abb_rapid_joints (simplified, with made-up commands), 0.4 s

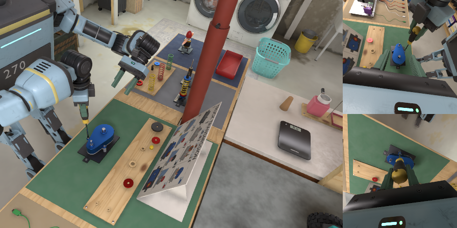R joints 108 22 -88 108 -85 92 -130, 391 -42 217, 2 0 -100, -60 80 -1, 32. L joints 69 31 -36 96 -78 89 -45, 467 89 269, -13 -78 -61, -99 16 -1, 55. Torso joints 498. Base. Camera 841 -521 884, -17 68 -71, 91 39 16
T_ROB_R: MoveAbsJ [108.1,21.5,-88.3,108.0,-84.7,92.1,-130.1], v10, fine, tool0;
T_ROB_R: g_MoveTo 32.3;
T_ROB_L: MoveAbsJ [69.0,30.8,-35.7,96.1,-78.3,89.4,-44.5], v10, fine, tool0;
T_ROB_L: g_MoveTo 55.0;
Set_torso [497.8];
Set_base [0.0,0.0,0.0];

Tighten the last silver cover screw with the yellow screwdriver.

T_ROB_R: MoveAbsJ [109.1,21.5,-90.1,108.0,-84.2,91.1,-79.0], v20, fine, tool0;
T_ROB_R: g_MoveTo 0.3;
T_ROB_L: MoveAbsJ [68.9,30.7,-35.7,95.8,-78.4,89.4,-44.7], v10, fine, tool0;
Set_base [0.2,-0.2,0.0];
